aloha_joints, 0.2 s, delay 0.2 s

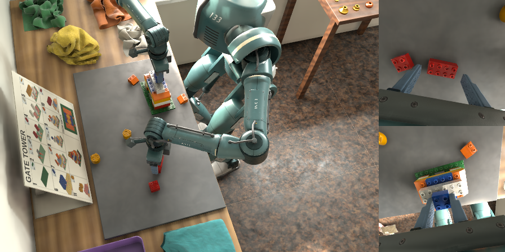R joints 93 9 -90 110 -87 89 105, 318 44 143, -1 0 -100, -7 -100 0, 31. L joints 77 66 -87 106 83 -83 9, 427 325 58, -1 0 -100, -53 -85 0, 81. Torso joints 342. Base. Camera 626 932 1373, -23 -45 -86, -92 38 5
[1.342, 1.152, -1.519, 1.857, 1.442, -1.453, 0.151, 0.74, 1.625, 0.149, -1.574, 1.920, -1.514, 1.551, 1.836, 0.28, 0.342, 0.000, 0.000, 0.000]

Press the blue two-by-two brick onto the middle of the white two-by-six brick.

[1.342, 1.152, -1.519, 1.857, 1.442, -1.453, 0.151, 0.74, 1.625, 0.156, -1.581, 1.914, -1.528, 1.550, 1.801, 0.01, 0.342, 0.000, 0.000, 0.000]
